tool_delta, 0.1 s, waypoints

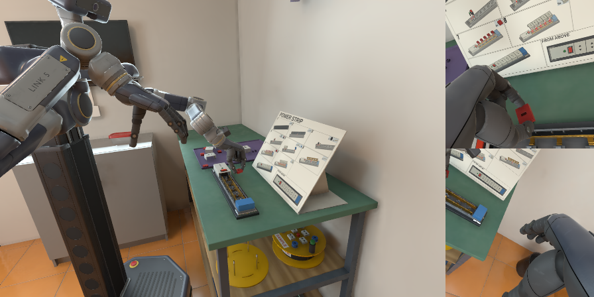R -164 141 503, 0 100 0, 98 0 18, 96, tips 15 -12 123, 21 106 124, 4 106 125, -13 107 122, -28 104 102. L 40 369 804, 12 98 -16, -81 0 -59, 11, tips 16 -29 124, 16 -65 125, 6 -45 62, -10 -43 56, -22 -42 51. Base. Camera 454, -2 33 95, 100 6 0

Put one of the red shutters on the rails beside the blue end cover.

R500500500500500501500t500500500 L559547521495500523489t501488497i502512497m500500500r500500499l500500500 B500500500
